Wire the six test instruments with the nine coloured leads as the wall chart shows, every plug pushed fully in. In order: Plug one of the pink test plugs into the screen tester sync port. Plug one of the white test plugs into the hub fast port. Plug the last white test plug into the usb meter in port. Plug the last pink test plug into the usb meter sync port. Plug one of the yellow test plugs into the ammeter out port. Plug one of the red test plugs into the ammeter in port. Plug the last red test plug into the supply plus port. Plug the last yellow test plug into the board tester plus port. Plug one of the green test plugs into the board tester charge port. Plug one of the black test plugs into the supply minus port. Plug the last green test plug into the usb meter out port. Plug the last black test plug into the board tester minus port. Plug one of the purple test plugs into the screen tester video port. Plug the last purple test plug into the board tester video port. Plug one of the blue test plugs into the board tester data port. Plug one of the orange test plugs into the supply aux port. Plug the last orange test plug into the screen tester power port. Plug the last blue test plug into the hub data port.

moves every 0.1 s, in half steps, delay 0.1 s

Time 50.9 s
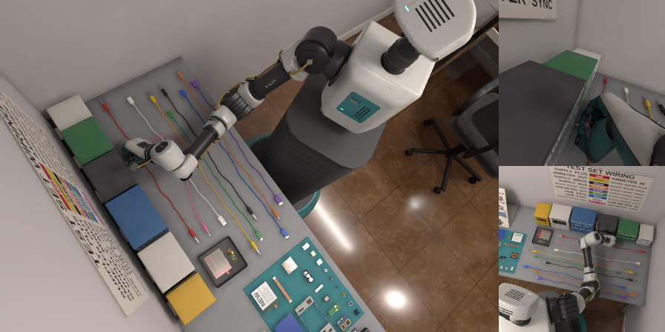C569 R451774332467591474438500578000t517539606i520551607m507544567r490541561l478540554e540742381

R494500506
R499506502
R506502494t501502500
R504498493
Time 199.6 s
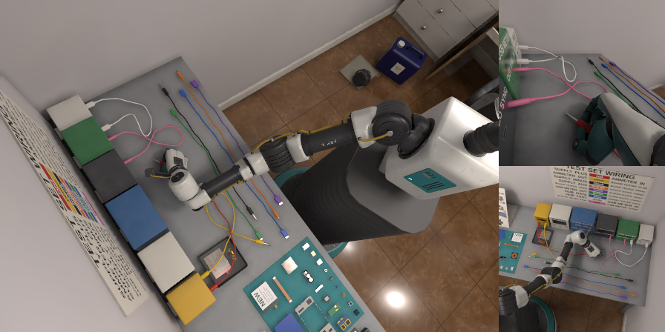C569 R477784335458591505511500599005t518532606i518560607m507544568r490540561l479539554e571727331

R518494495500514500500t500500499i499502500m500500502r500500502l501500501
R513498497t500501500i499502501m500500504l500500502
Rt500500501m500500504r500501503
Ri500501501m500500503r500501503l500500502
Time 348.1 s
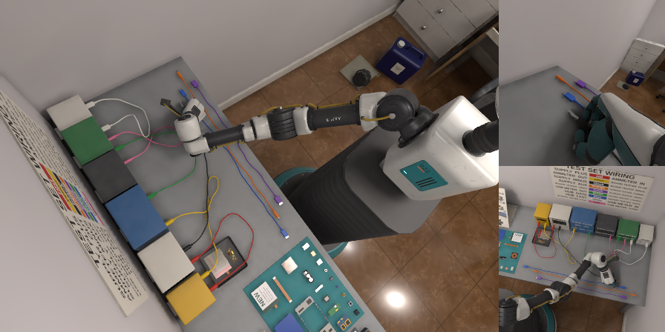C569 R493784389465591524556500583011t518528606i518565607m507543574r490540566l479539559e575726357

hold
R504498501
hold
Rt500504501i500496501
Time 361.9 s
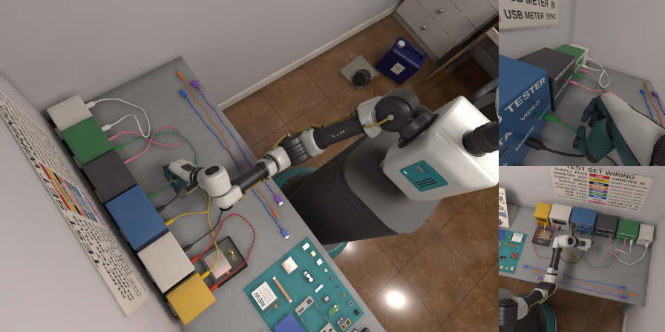C569 R487766314466591475441500580000t518536604i519558606m506543573r490540565l479540558e589739341

Rt499496502i498504502m500500502r500500502l500500501
Ri499504502 B501499499
B506492492
Rt500498501 B514481480
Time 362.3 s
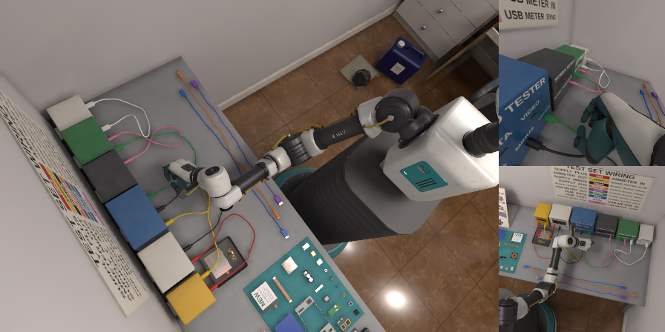C569 R486766314466591475441499581001t518535605i518559607m507543574r490540566l479539559e589739341

B520473471
B519473471
B513482481
hold
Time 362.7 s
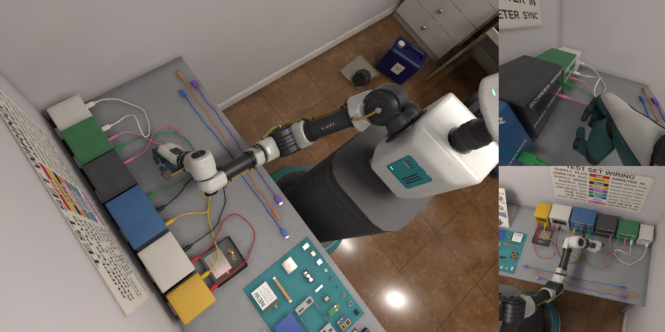C569 R474767330464591478447500585003t518533606i518561608m507543574r490540566l478539559e579739349

hold
hold
hold
hold
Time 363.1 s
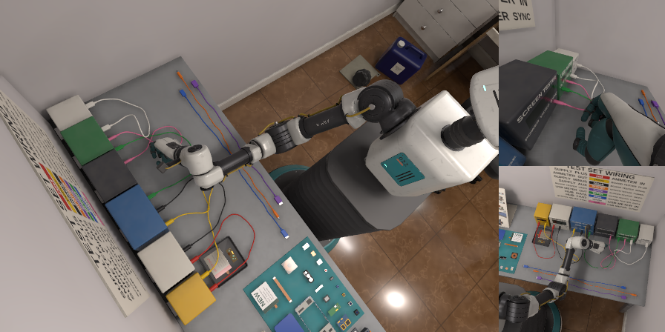C569 R474765332463590478448499585003t518533606i518561608m507543574r490540566l478539559e578739351

hold
hold
hold
hold
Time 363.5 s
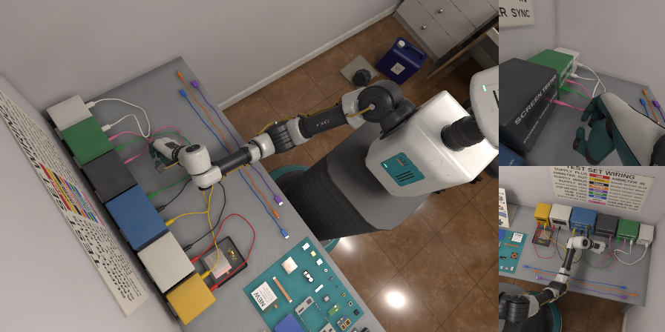C569 R472766332464591478448500585003t518533606i518561608m507543574r490540566l478539559e577739351

hold
hold
R516498536500514500500
R530498572500528500500
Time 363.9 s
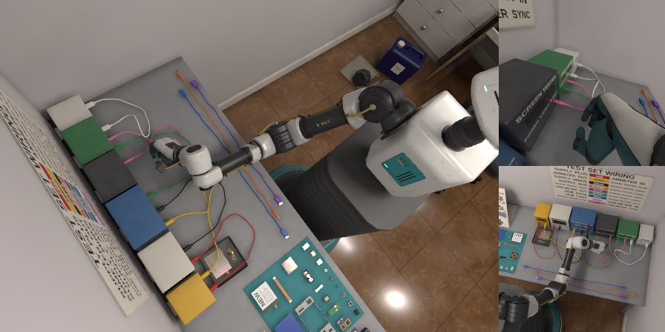C569 R473766332464591478448499585003t518533606i518561608m507543574r490540566l478539559e578739351

R543498598500536500500
R545498600500540500500
R545500602500540500500
R543500600500540500500
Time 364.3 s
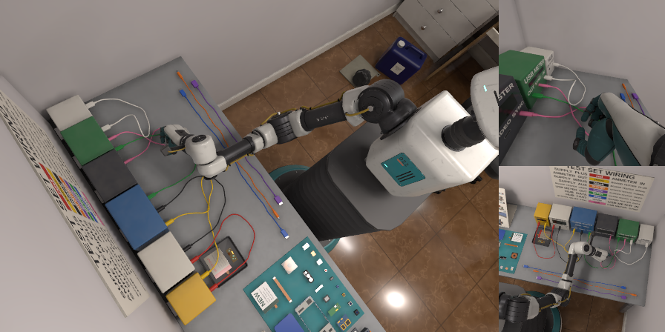C569 R480766349460591487467500595003t518533606i518561608m507543574r490540566l478539559e580740362

R543500600500540500500
R543498601500540498500
R543498601500540498500
R543498601500540500500
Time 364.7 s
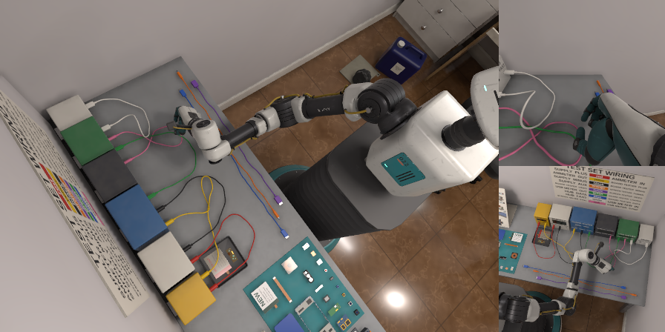C569 R488767369457590498495500600003t518533606i518561608m507543574r490540566l478539559e582738377

R543500600500540500500
R541500599500540498500
R541502601500540498500
R541504599500540498500
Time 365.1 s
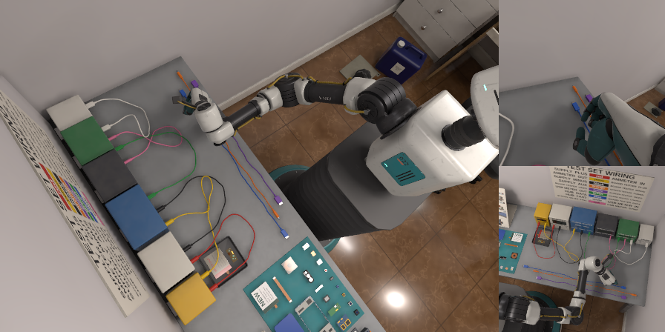C569 R496768390458590509522500598003t518533606i518561608m507543574r490540566l478539559e584730394

R541516595500540500500
R538530587500536500500
R530536570500528500500
R523532549500520498500
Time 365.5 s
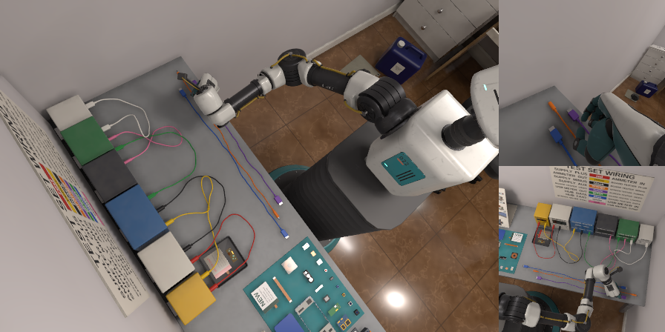C569 R504772410462591520547501588003t518533606i518561608m507543574r490540566l478539559e584719407

R513518526
R505506507500504500500
hold
hold
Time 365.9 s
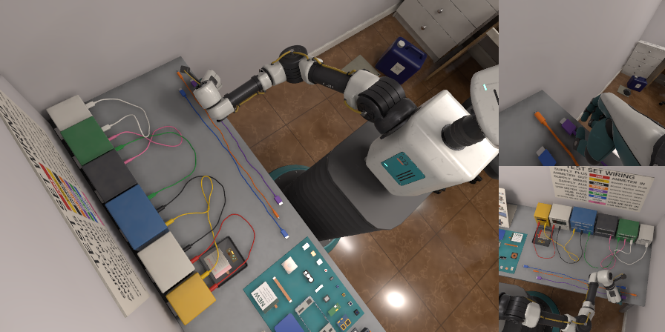C569 R507777417465591523555500584003t518533606i518561608m507543574r490540566l478539559e585718408

hold
R502496500
R500496504i500499500
R485500522t500504498i500496498m500500499r500500499
R469506545502500500500t500501500i500499500m500501500r499500500
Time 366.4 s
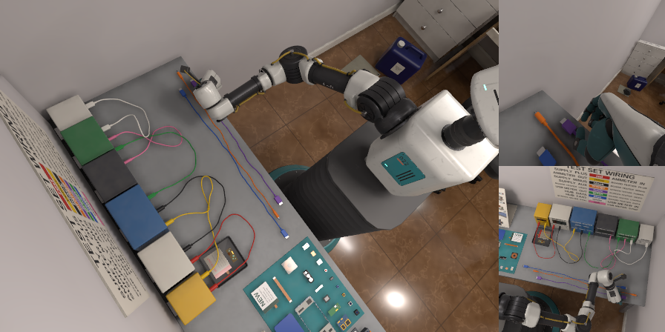C569 R507777417465591523555500583003t518533606i518561608m507543574r490540566l478539559e585718408

R463514556t501504498i501496498m500500499r500500499l500500499
R466518552t501507497i501493497m500500497r500500497l501500497
R478522536t501510495i502491495
R488524519t499496502i499503502m500500502r500500501l500500501
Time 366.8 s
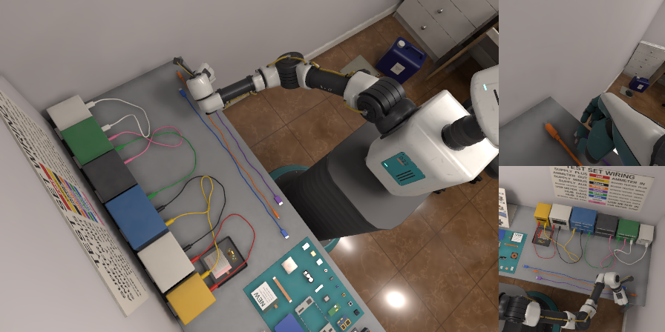C569 R500780427465591523555500583000t518538604i519556606m507543573r490540565l479539558e582721403

R490518499502508500500t499491503i499508503m500500502l500500502
R490506483500518500500t499489504i498511503m500500502
R502498464500518500500t499490501i498510501l500500501
R521496456502514500500i499507500
